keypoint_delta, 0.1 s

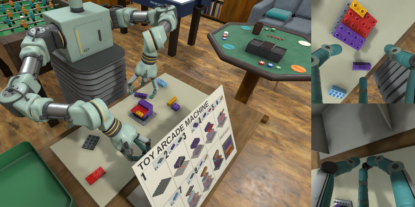R -12 592 365, 63 78 -3, -78 63 4, 16, tips 0 -15 147, 15 8 147, -14 8 147. L -37 540 644, -18 98 -5, -87 -18 -46, 87, tips 0 51 147, 44 -26 147, -45 -26 147. Base. Camera 656, 3 69 72, 100 -5 0

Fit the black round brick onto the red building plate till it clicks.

R489471544495504496502498497i498500499m502500499 L544504568485480465476508485t500500500i500500500m499500500 B500500500
